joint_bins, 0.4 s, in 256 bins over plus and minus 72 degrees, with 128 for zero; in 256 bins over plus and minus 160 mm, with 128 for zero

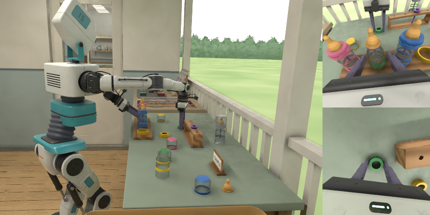R joints 91 37 -105 50 -80 79 71, 603 -371 14, 0 0 -100, -86 -52 0, 57. L joints 78 6 -102 113 19 -68 83, 431 -173 67, 61 -54 -57, -66 -75 0, 78. Torso joints 327. Base. Camera -668 -1393 493, 71 67 -21, 69 -72 2

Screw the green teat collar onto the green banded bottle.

130 129 129 129 128 131 125 93 128 128 128 128 128 128 128 156 128 128 128 128
